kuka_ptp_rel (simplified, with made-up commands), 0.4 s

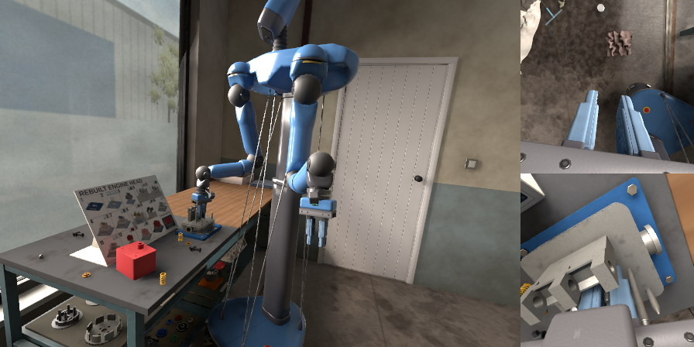R joints 5 -27 113 -1 -85 73, 263 -236 75, 1 -2 -100, -98 -21 -1, 11. L joints 51 -8 125 -1 -107 144, 286 471 227, 10 14 -98, 26 -96 -11, 24. Torso joints 836. Base. Camera 873 841 527, -67 -72 -17, -74 67 8

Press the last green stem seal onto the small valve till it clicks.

R: PTP_REL {A1 0.00, A2 -0.10, A3 0.06, A4 -0.02, A5 0.10, A6 -0.01}
R: GRIP(26.4)
L: PTP_REL {A1 0.08, A2 -0.06, A3 0.08, A4 0.04, A5 0.01, A6 -0.06}
